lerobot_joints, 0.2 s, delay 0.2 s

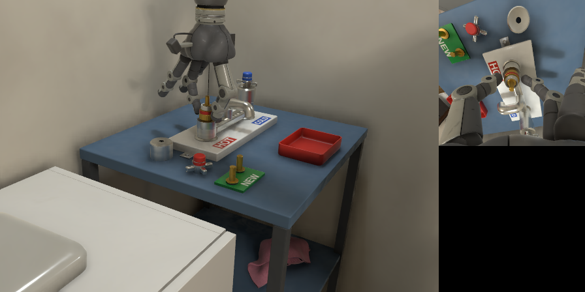R joints -15 42 -9 94 -5 53 -5, 644 81 89, 0 0 -100, 99 -14 0, 38, tips 0 -32 176, 30 123 159, 0 30 178, -30 124 157. Torso joints 788. Base. Camera 51 741 369, 59 -71 -38, -75 -66 4
{"j1.pos": -14.7, "j2.pos": 41.9, "j3.pos": -9.5, "j4.pos": 93.8, "j5.pos": -4.6, "j6.pos": 52.7, "j7.pos": -4.7, "grip.pos": 25, "thumb_x.pos": 0.0, "thumb_y.pos": -31.8, "thumb_z.pos": 176.2, "index_x.pos": 30.3, "index_y.pos": 122.7, "index_z.pos": 158.8, "middle_x.pos": 0.0, "middle_y.pos": 29.9, "middle_z.pos": 177.8, "ring_x.pos": -30.3, "ring_y.pos": 124.1, "ring_z.pos": 157.5, "t1.pos": 787.9, "forward.pos": 0.0, "left.pos": 0.0, "turn_left.pos": 0.0}

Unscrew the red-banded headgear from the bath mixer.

{"j1.pos": -19.1, "j2.pos": 42.5, "j3.pos": -15.3, "j4.pos": 93.9, "j5.pos": 0.5, "j6.pos": 53.2, "j7.pos": 15.4, "grip.pos": 18, "thumb_x.pos": 0.0, "thumb_y.pos": -24.6, "thumb_z.pos": 175.9, "index_x.pos": 30.3, "index_y.pos": 125.3, "index_z.pos": 156.3, "middle_x.pos": 0.0, "middle_y.pos": 24.3, "middle_z.pos": 177.8, "ring_x.pos": -30.3, "ring_y.pos": 123.6, "ring_z.pos": 158.0, "t1.pos": 787.9, "forward.pos": -0.1, "left.pos": 0.0, "turn_left.pos": 0.0}
